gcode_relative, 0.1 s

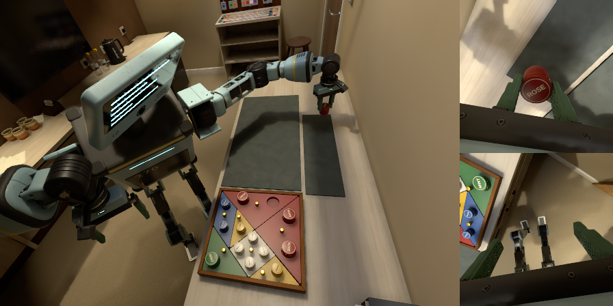R 413 -128 274, 0 0 -100, 0 -100 0, 110. L 213 796 96, 0 1 -100, -28 -96 -1, 42. Base. Camera 829 62 767, -67 23 -70, 48 86 -17

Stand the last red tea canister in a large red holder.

T2 G91 G1 X9.9 Y-19.7 Z3.6 A-0.3 B0.0 C-0.5 S33.6
